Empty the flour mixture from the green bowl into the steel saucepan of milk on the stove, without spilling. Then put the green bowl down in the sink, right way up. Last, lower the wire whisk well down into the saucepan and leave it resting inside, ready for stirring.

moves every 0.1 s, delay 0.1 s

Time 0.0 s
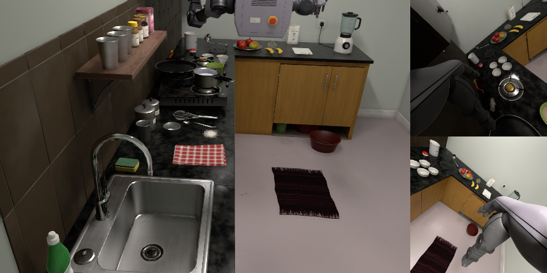C528 R682594849500600500507500600096t515488623i526605624m505606625r484606622l460602603e708522749 L482584889500600500493500400096t515512623i526395624m505394625r484394622l460398603e489601819

hold
L505501497502501501500
L513504492505502502500
L524507485509503504500
L532509478512504505500
L535509471513505504500
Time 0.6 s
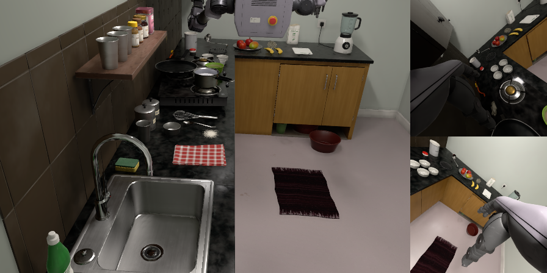C528 R682594849500600500507500600096t515488623i526605624m505606625r484606622l460602603e708522749 L491586884494599512489512401096t515512623i526395624m505394625r484394622l460398603e492611815

L535509466514505503500
L529507468512504502500
L522505474509503501500
L513502484506502500500
hold
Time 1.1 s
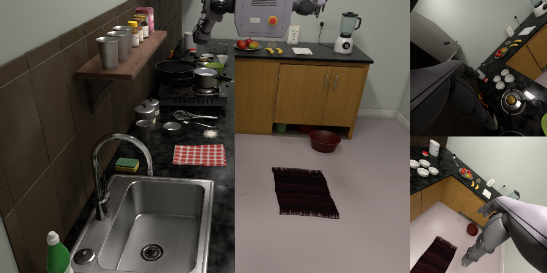C528 R682594849500600500507500600096t515488623i526605624m505606625r484606622l460602603e708522749 L504589871491595531482530406096t515512623i526395624m505394625r484394622l460398603e499625806

L501500499
hold
hold
B499500502
B498499506
B496497512
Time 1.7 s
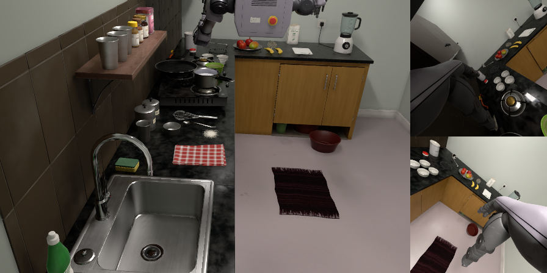C528 R682594849500600500506500600096t515488623i526605624m505606625r484606622l460602603e708522750 L504589870492594532483531406096t515512623i526395624m505394625r484394622l460398603e499626804

B493495518
B490493524
B488492530
B486490536
B484489541
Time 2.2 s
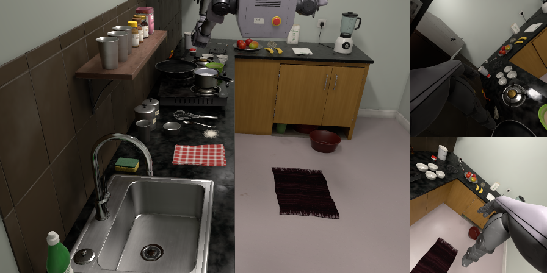C528 R674594853500600500496500600096t515488623i526605624m505606625r484606622l460602603e709522757 L495589857489594531491531405096t515512623i526395624m505394625r484394622l460398603e496626791

B482487547
B481486552
B479485556
L500500500 B477483561
B476482564
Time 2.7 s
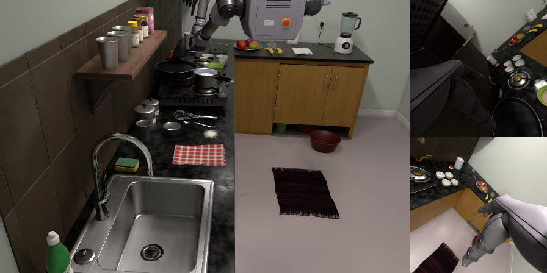C528 R656595859501600500477500597096t515488623i526605624m505606625r484606622l460602603e709522771 L480589827483594529510531405096t515512623i526395624m505394625r484394622l460398603e494626763

B474481569
B473480573
B471478577
B470477580
B470477581
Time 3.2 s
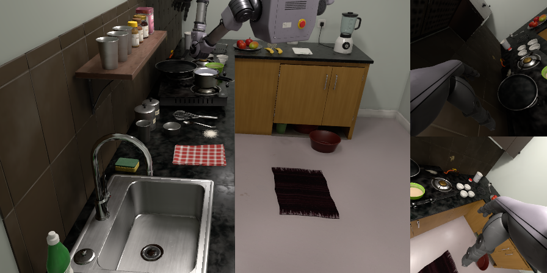C528 R631594861501600500452501588096t515488623i526605624m505606625r484606622l460602603e706522791 L470589783476594523535531411096t515512623i526395624m505394625r484394622l460398603e500626725

B469476585
B469476585
B468476586
B468475587
B467475590
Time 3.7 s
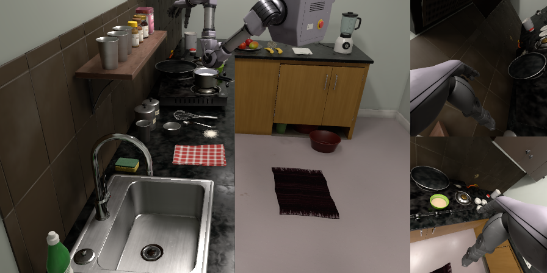C528 R604594856501600500429500570096t515488623i526605624m505606625r484606622l460602603e697522807 L471589736470594516559531425096t515512623i526395624m505394625r484394622l460398603e515626692

B468475587
B467475589
B468475587
B469476585
B470477582
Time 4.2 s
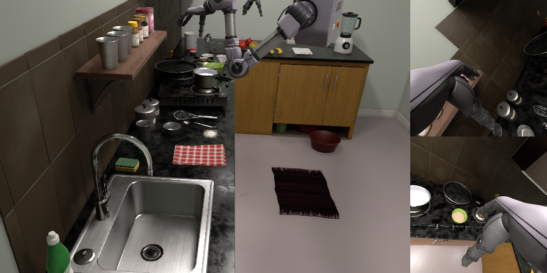C528 R575595839501600500409501541096t515488623i526605624m505606625r484606622l460602603e677522828 L493589680467594504581531450096t515512623i526395624m505394625r484394622l460398603e552626651

B470477580
B470478579
B472479577
B473480573
B474481568
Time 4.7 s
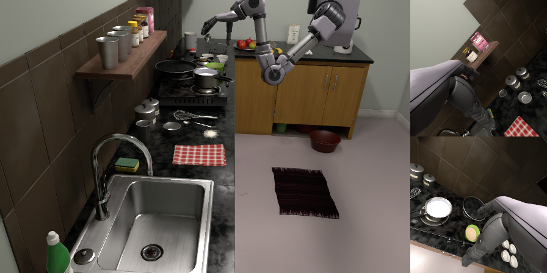C528 R557595819501600500401500514096t515488623i526605624m505606625r484606622l460602603e658522837 L523589643467594495592531475096t515512623i526395624m505394625r484394622l460398603e588626632

B475481567
B477483562
B479484557
B481486551
B482488546
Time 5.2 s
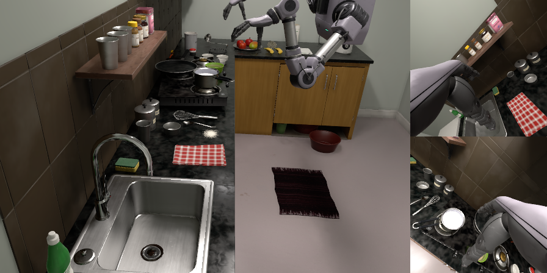C528 R548595800500600501400500491096t515488623i526605624m505606625r484606622l460602603e642522840 L554590621469594487595531496096t515512623i526395624m505394625r484394622l460398603e619626625

B484489541
B486490536
B489492530
B491494524
B493496518
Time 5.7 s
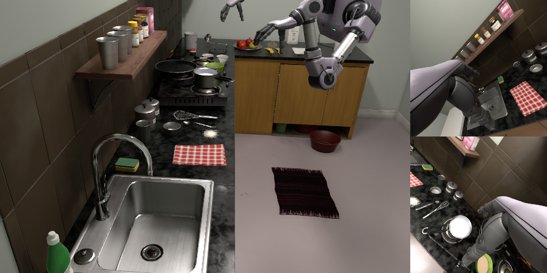C528 R544595789500600500402500479096t515488623i526605624m505606625r484606622l460602603e633522840 L572589612471594483595531508096t515512623i526395624m505394625r484394622l460398603e637626624

B495497513
B497498507
hold
hold
hold
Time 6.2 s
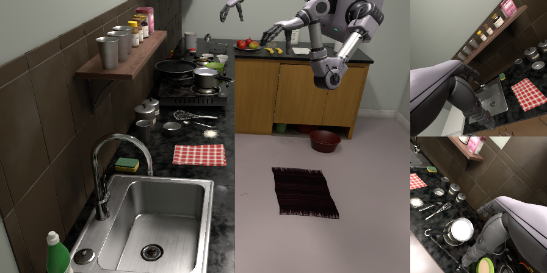C528 R544594786500600500403500476096t515488623i526605624m505606625r484606622l460602603e631522840 L576589610472594483595531511096t515512623i526395624m505394625r484394622l460398603e640626625

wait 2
Rt500499500i500502499
Rt500492497i501510495m500506497r500503499l500501500
Rt500483491i502519489m500513492r499510495l499506496
Rt500479488i503524483m500521486r498519488l497514490
Rt500482487i502519485m500520484r498518486l495520482
Ri501511488r498516486
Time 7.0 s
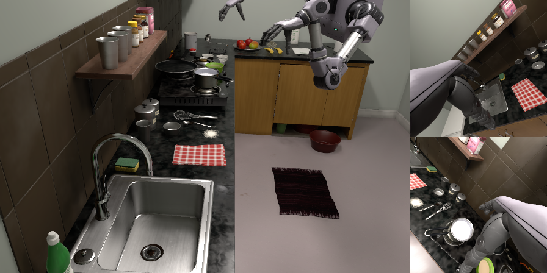C528 R544594786500600500403500476096t515469613i528625614m505623615r482620614l458610598e631522840 L576589610472594483595531511096t515512623i526395624m505394625r484394622l460398603e640626625

Rm500507493
Rr499505495
Rr500502498l499504495
R500499500
R500496500l499503495
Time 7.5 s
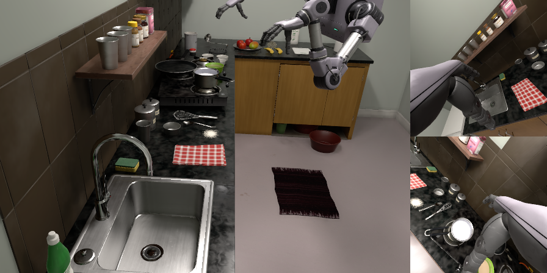C528 R544594786500600500403500476096t515463608i529633605m505634605r481633602l456623585e631522840 L576589610472594483595531511096t515512623i526395624m505394625r484394622l460398603e640626625

R500496500
R500498500
hold
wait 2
R497499501499501501500
R492498505497503502500
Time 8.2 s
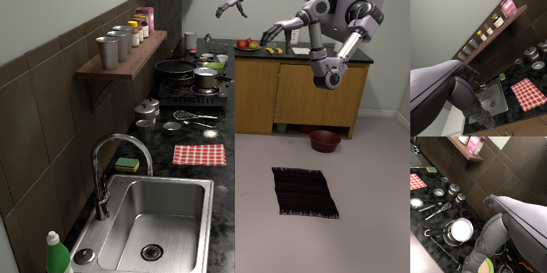C528 R544593786500600500403500477096t515463608i529633605m505634605r481633602l456623584e631521840 L576589610472594483595531511096t515512623i526395624m505394625r484394622l460398603e640626625

R484497510494505504500
R477497516491508506500
R471498523489512508500
R467500531487515509500
R464504541485517511500
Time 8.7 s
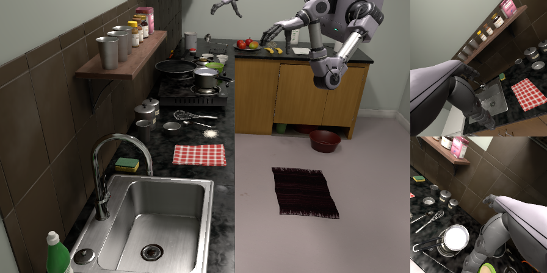C528 R532592794489598486401488492096t515463608i529633605m505634605r481633602l456623584e631534847 L576589610472594483595531511096t515512623i526395624m505394625r484394622l460398603e640626625

R465510551484520511500
R469518560482522510500
R475528566483523509500
R482541572483525509500
R492553574484526507500e513572505
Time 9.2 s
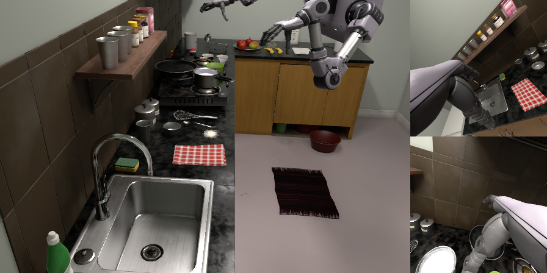C528 R514600822464587466409476534096t515463608i529633605m505634605r481633602l456623584e634564854 L576589610471594483595531511096t515512623i526395624m505394625r484394622l460398603e640626625

R502564572485526505500e517570498
R512571566487524503500e517564495
R521579559488523501500
R528580548490521500500
R532580539491519498500
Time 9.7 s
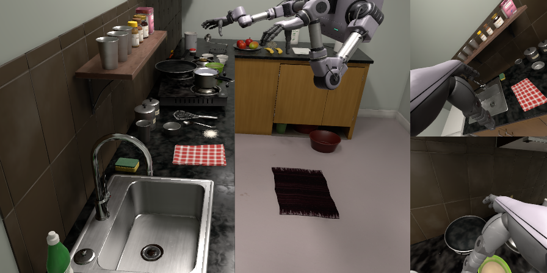C528 R517635857444576465435486574096t515463608i529633605m505634605r481633602l456623584e643596851 L576589610471594483595531511096t515512623i526395624m505394625r484394622l460398603e641626625

R533573529493516497500
R531562520494513497500
R529554513495511497500
R524541508497508498500
R515525504498505499500
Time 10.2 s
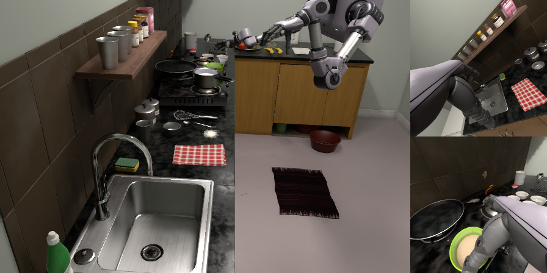C528 R533670869440575471455499589096t515463608i529633605m505634605r481633602l456623584e651614843 L576589610472594483595530511096t515512623i526395624m505394625r484394622l460398603e641626625

R507512502
R502503501500501499500
hold
hold
R500500500
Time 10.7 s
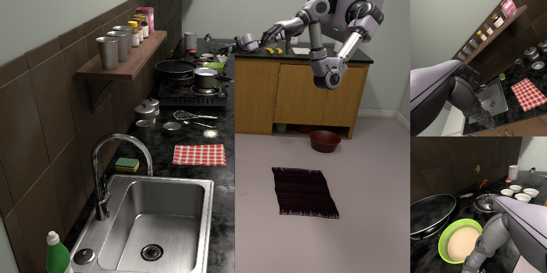C528 R536674870440575472458500591096t515463608i529633605m505634605r481633602l456623584e651615843 L576589610472594483595531511096t515512623i526395624m505394625r484394622l460398603e641626625

R499503499
R496507497
R492513494
R489518492
R488521491
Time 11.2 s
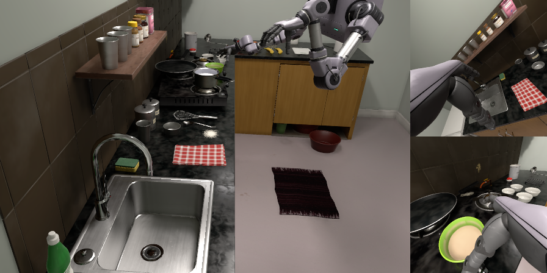C528 R533680868440575472458500591096t515463608i529633605m505634605r481633602l456623584e648622837 L576589610472594483595531511096t515512623i526395624m505394625r484394622l460398603e640626625

R488521491
R489518493
R490516494
R491513496
R492512497
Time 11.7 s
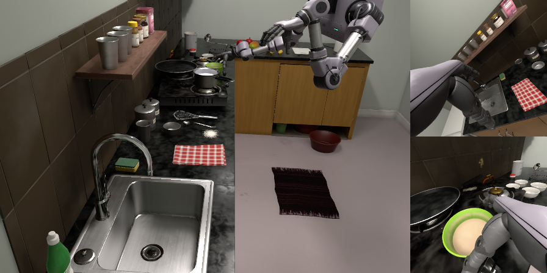C528 R527689864440575472458500591096t515463608i529633605m505634605r481633602l456623584e640630827 L576589610472594483595531511096t515512623i526395624m505394625r484394622l460398603e640626625

R493511497
R495509497
R497505499
R498502500
hold
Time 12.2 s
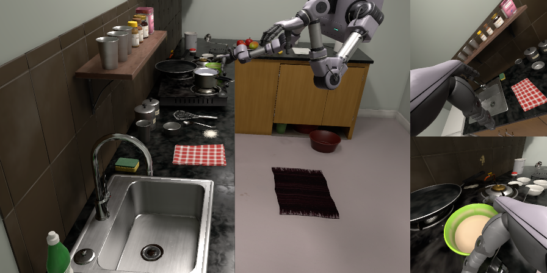C528 R525692863440575472458500591096t515463608i529633605m505634605r481633602l456623584e635631822 L576589610472594483595531511096t515512623i526395624m505394625r484394622l460398603e640626625

R500500500t500499498
hold
hold
Rt500501501i499495504m500496504r500496503l501496505
Rt500505503i499494505m500495505r501495505l501495506
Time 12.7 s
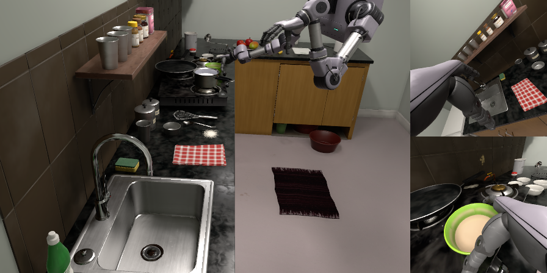C528 R525692863440575472458500591096t515463607i529632605m505633606r481632603l456622586e635631822 L576589610472594483595531511096t515512623i526395624m505394625r484394622l460398603e641626625

Rt500506504i499494505m500495505l501495506
Rt500499500i499495505m500495505r500496504l501495505
Rt500497498i500500499m500495504r501495504l501495505
Ri500500499m500494504r501495504l501495504
Rm500494504r501495504l501495504
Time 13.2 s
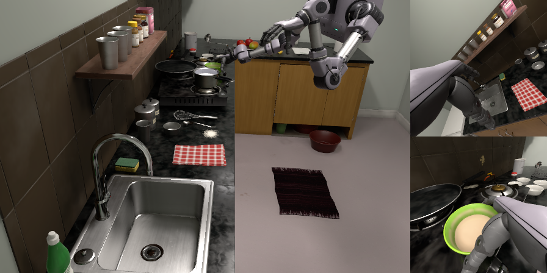C528 R525692863440575472458500591096t515464608i528627610m505625613r482625609l458614594e635631822 L576589610472594483595531511096t515512623i526395624m505394625r484394622l460398603e641626625

R500500500m500495504r501495504l501495504
Ri500501499m500496503r501495504l501496504
Rm500495503r501495504l501495503
Rm500495503r501495503l501495503
Ri500501499m500496503r501495503l501495503
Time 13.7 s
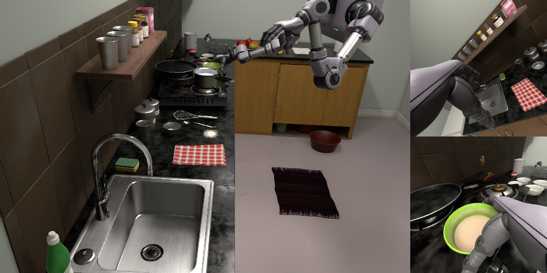C528 R525692863440575472458500591096t515463607i529628608m505617619r483616616l460603602e635631822 L576589610472594483595531511096t515512623i526395624m505394625r484394622l460398603e641626625

Rt500505504i500499501m500499500r500502498l498510493
Rt499515510i500493504m500496500
Rt499526514i500487507m500492500
Rt499525511i500487507m500489502
Rt499525509i499485508m500484505r500500501
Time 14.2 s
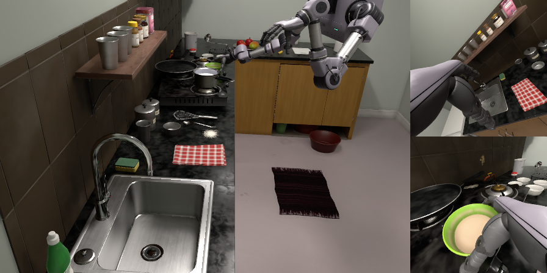C528 R525692863440575472458500591096t515480619i528621612m505614619r483618614l458613595e635631822 L576589610472594483595531511096t515512623i526395624m505394625r484394622l460398603e641626625

Rt500524508i499482509m500481506r500496503l501496503
R501501501t500524508i499482509r501493505l501493505
Rt501525508i499481508
R500502501t501524508i499482507
Ri499482507
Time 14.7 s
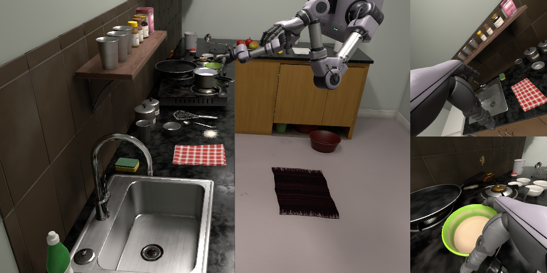C528 R525692864440575472458500591096t514481620i527617616m505609624r483612619l460603602e635631823 L576589610472594483595531511096t515512623i526395624m505394625r484394622l460398603e641626625

Rt500522507i500485506m500485502r500499501
R500502500
Rt500521507i500485506
R500502501i500484506
R500502500t501521507i500484506
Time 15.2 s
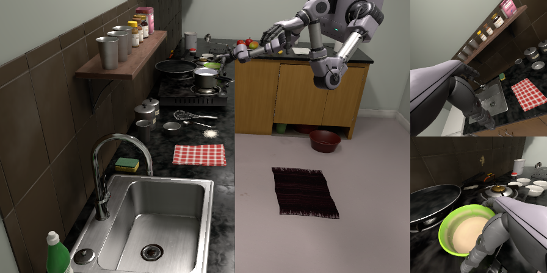C528 R525692864440575472458500591096t514478619i527617616m505609624r483611620l460603602e634631823 L576589610472594483595531511096t515512623i526395624m505394625r484394622l460398603e641626625

Rt501521507i500484506m499485502
Ri500484506m499485502
Rt501520506i500484505
Ri500484505m499485501
Rt500520506i500483506m499484502r500499500l499502498
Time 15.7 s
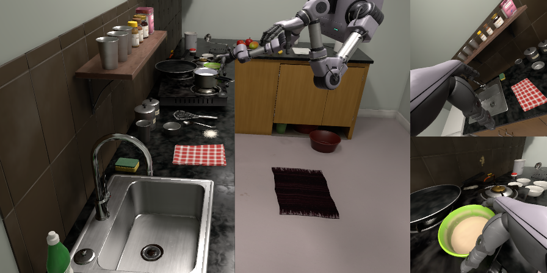C528 R525692865440575473458499591096t514482620i527615617m505607625r483611620l460603602e634631822 L576589610472594483595531511096t515512623i526395624m505394625r484394622l460398603e641626625

Rt500521506i500484506m499483502r500498501l500501499
Rt500522505i500484506m499483502
Ri500483506m499484502
Ri500483505m499484501
Rt501521505i500484505m499484501
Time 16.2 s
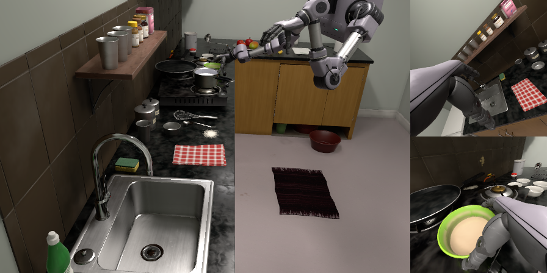C528 R525692865440575473458499591096t514485621i527614618m505606625r484609621l461601604e634631822 L576589610471594483595531511096t515512623i526395624m505394625r484394622l460398603e641626625

Ri500484505m499483501
Ri500483505m499483502
Ri500483506m499482502
Ri500483506m499482502
Ri500482505m499481501
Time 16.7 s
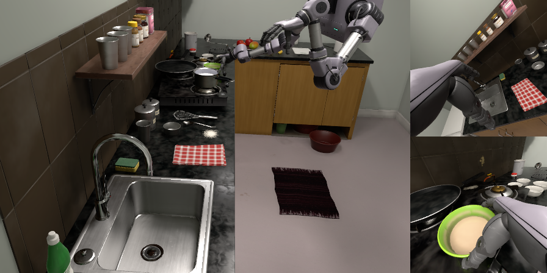C528 R525692865440575473458499591096t514485621i527615617m505607626r484609621l461601604e634631822 L576589610472594483595531511096t515512623i526395624m505394625r484394622l460398603e641626625

Ri500481505m499481501
Ri500481505m499481501
Ri500482505m499481501
R500500500500500500500i500482505m498481501
Ri500482506m498481501
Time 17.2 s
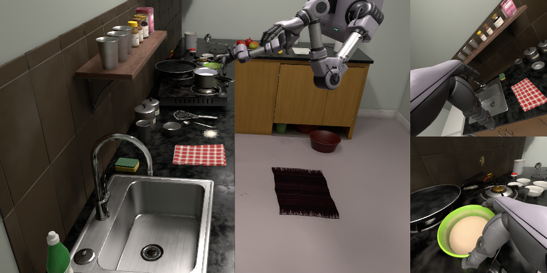C528 R525692865440575473458499591096t514485621i527615617m505606626r484609621l460601604e634631823 L576589610472594483595531511096t515512623i526395624m505394625r484394622l460398603e641626625

Ri500481506m498481501
Ri500481506m498481501
Rt500516504i500485505m499485501
Rt500506502i500494502m499494501l500501500
Rt500499500i500501500m500501500
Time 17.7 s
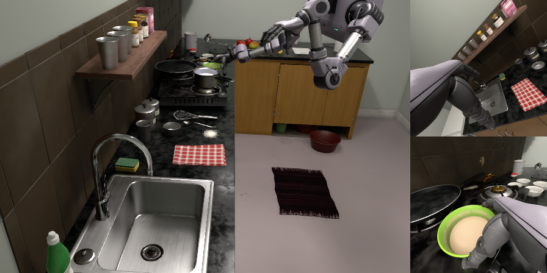C528 R525692865440575473458499591096t514485621i527615617m505607626r484609621l460601604e634631823 L576589610472594483595531511096t515512623i526395624m505394625r484394622l460398603e640626625

Rr500501499
Rt500500499i500500499m500500499r500502499
Rt500500499m500500499l500501499
Rt500498498i500501498m500502498r500503498l499502499
Rt500491496i501507494m500508495r499507495l499507496
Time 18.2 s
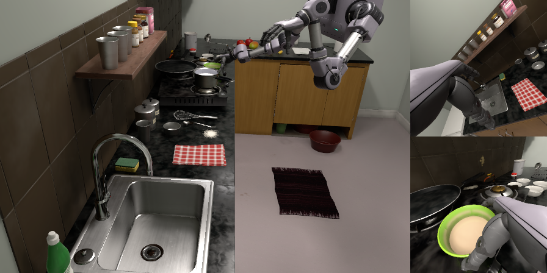C528 R525692865440575473458499591096t514483620i527617615m505609624r483610620l460602603e634631822 L576589610472594483595531511096t515512623i526395624m505394625r484394622l460398603e640626625

Rt500488495i502514490m500513491r499513491l498509494
Rt501489493i501512491m500514489r499514490l497515487
Rt501488490m500514489r499513490
Rt501491492m500512490r499507493l497511488
Ri500501499m500508493r499507493
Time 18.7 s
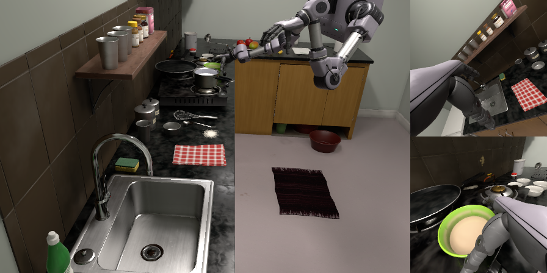C528 R525692865440575473458499591096t515465609i529631605m505629609r482629606l456620588e634631823 L576589610472594483595531511096t515512623i526395624m505394625r484394622l460398603e641626625

Rl499504495
Rl499504495
R499501499
R497502497499500500500
R494502496
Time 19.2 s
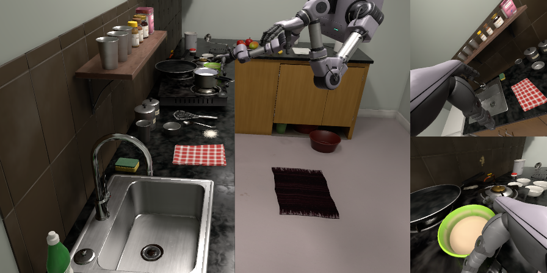C528 R524692864440575472458500591096t515463608i529632604m505633605r481633602l455625582e634631822 L576589610472594483595530511096t515512623i526395624m505394625r484394622l460398603e641626625

R493500497
R493500498
R495500498500500499500t500499498
Rt500498498
hold
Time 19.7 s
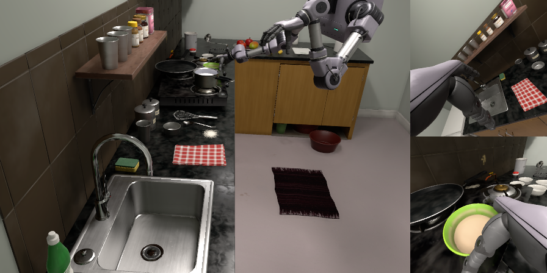C528 R521692863441575472458501591096t515462607i529632604m505633605r481633602l455625582e631631820 L576589610472594483595531511096t515512623i526395624m505394625r484394622l460398603e640626625

R499500500
Rt501500500
Rt501500500
Rt501500500
Rt499500500i500499501m500499501r500498501l500498502
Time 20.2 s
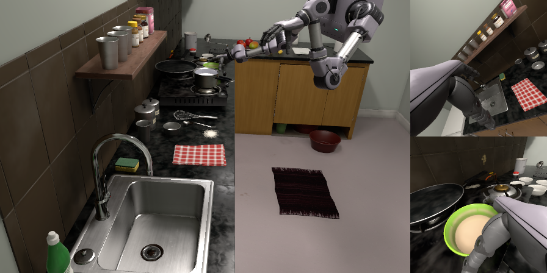C528 R521692863441575472458501591096t516462606i529632604m505633605r481633602l455625582e630631820 L576589610472594483595531511096t515512623i526395624m505394625r484394622l460398603e641626625

Rt499503502i499495505m500495505r501495505l501495506
R500499500l501495506
R499498500500500501500t500504503m500495505r500496504l501495505
Rt500499499i499496504m500495504r501495504l501495505
R499499500i499496504m500494504r501495504l501495505
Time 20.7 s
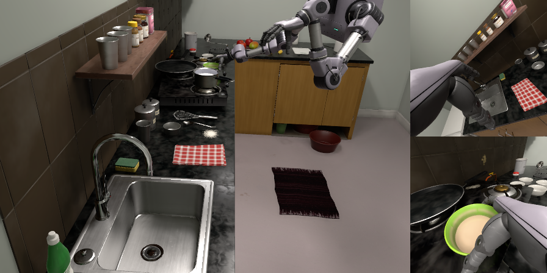C528 R521692863440575472458500591096t515465608i528627610m505627612r482627607l457615594e630631820 L576589610472594483595531511096t515512623i526395624m505394625r484394622l460398603e641626625

R499499500i500497502m500494504r501495504l501495504
Ri500501499m500495504r501495504l501495503
R500500501m500496503r500495504l501495503
Rm500496504r500495504l501496503
R499500501m500495504r501495503l501496503
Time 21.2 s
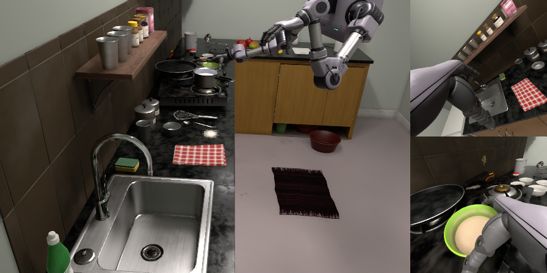C528 R521692863440575472458500591096t515463607i528626610m505619618r483619614l459607599e630631820 L576589610472594483595531511096t515512623i526395624m505394625r484394622l460398603e641626625

R499500501m500495504r501495503l501496503
Rm500494504r501495503l501496503
Rm500494503r500496503l501497502
Rt500508506i500494503m500497500r500501500l499506496
Rt499519512i499488506m500494500r500502499
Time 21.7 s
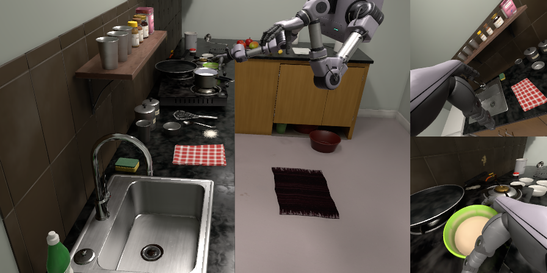C528 R520692863440575472458500591096t515463608i528625611m505613622r483613618l460603602e629631820 L576589610472594483595531511096t515512623i526395624m505394625r484394622l460398603e641626625

Rt499530516i499483508m500490501
Ri500486506m500488501
Rt499526508i499480509m500482504r500498501l500499501
Rt499525508i499479509m500481504r501494503l501495503
Ri499479509r501493504l501494504
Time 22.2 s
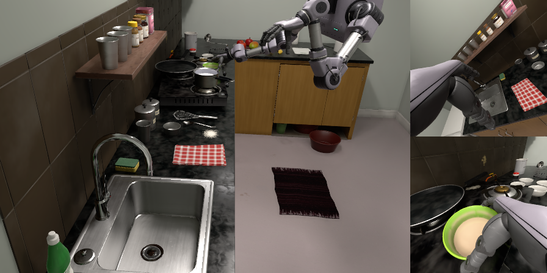C528 R520691863440575472458500591096t514478618i527617616m505609623r483612618l459607600e630630820 L576589610472594483595531511096t515512623i526395624m505394625r484394622l460398603e641626625

Rt500526508i499480507m500482503r501494504l501495503
Ri499480507
Rt502526509r501495501
Rr501489502
Rt502528509m500483502r502484503
